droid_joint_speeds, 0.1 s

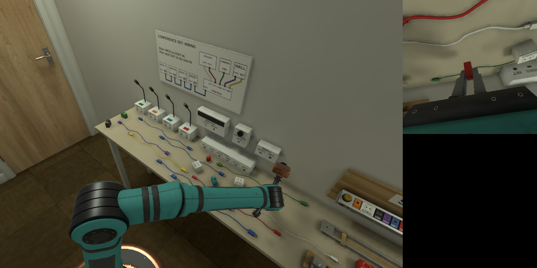R joints 25 7 105 33 44 -59, 772 -238 74, 56 16 -82, -27 96 0, 15. Base. Camera 180 -367 880, 53 54 -65, 74 -67 5

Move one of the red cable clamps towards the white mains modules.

[-0.01, 0.10, 0.05, 0.09, -0.13, -0.12, 1.00, 0.000, 0.000, 0.00]
